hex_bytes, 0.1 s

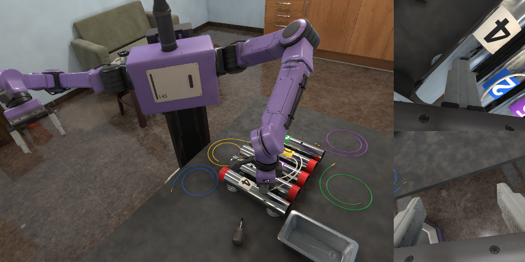R -517 428 520, 45 71 -55, -77 0 -64, 94. L 123 654 448, 0 100 0, 15 0 99, 0. Base. Camera 737, -9 65 75, 99 13 0

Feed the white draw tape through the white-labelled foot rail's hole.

800800800800800800000800800800800800800FFF800800800
